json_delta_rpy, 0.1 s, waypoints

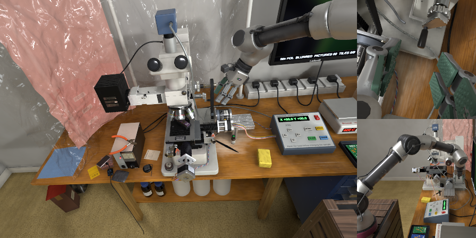R 825 478 140, -1 53 -85, 100 1 0, 52. Camera 110 580 663, 74 10 -67, 3 -99 -12

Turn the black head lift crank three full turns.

{"arm": {"position": {"x": -0.2, "y": 10.1, "z": -10.4}, "rotation": {"roll": -0.4, "pitch": -0.2, "yaw": 0.2}, "grip": 0.26}}
